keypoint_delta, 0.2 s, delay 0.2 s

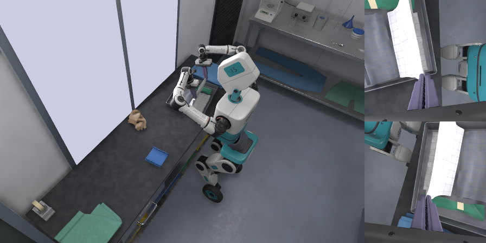R 281 1440 1634, 25 94 -22, -88 31 36, 2. L 180 1437 1406, 33 94 -4, 85 -31 -41, 2. Base. Camera 1639, 4 78 62, 100 -6 0

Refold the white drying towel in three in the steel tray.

R524529489510496496502500499 L524530489508496495501501498 B500500500
